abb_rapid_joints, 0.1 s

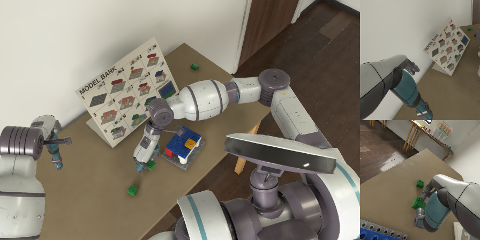R joints 117 9 -90 102 102 -59 -37, 498 278 37, 0 0 -100, -56 83 0, 12, tips 24 34 133, 26 80 135, 9 54 82. L joints 111 108 -48 122 98 -75 18, 498 552 332, 0 0 -100, -100 0 0, 119, tips 22 14 152, 30 -130 154, 6 -130 154. Torso joints 287. Base. Camera -93 308 1240, 53 -15 -84, -28 -96 0
T_ROB_R: MoveAbsJ [116.8,8.9,-89.8,102.2,102.0,-59.3,-36.6], vmax, fine, tool0;
T_ROB_R: g_MoveTo 12.5;
T_ROB_R: Set_thumb [24.3,34.2,133.2];
T_ROB_R: Set_index [25.8,80.4,135.4];
T_ROB_R: Set_middle [8.6,53.7,81.9];
T_ROB_L: MoveAbsJ [110.9,108.2,-48.2,122.1,97.6,-75.3,18.3], vmax, fine, tool0;
T_ROB_L: g_MoveTo 119.0;
T_ROB_L: Set_thumb [21.5,13.5,151.9];
T_ROB_L: Set_index [29.9,-129.7,153.6];
T_ROB_L: Set_middle [5.8,-130.2,154.5];
Set_torso [287.3];
Set_base [0.0,0.0,0.0];

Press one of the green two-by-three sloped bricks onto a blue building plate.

T_ROB_R: MoveAbsJ [121.2,12.4,-88.9,107.6,99.3,-56.6,-23.1], vmax, fine, tool0;
T_ROB_R: g_MoveTo 0.0;
T_ROB_R: Set_thumb [25.4,47.2,128.5];
T_ROB_R: Set_index [28.0,66.8,129.6];
T_ROB_R: Set_middle [8.6,54.8,79.9];
T_ROB_L: MoveAbsJ [110.9,108.2,-48.2,122.2,97.5,-75.3,18.5], vmax, fine, tool0;
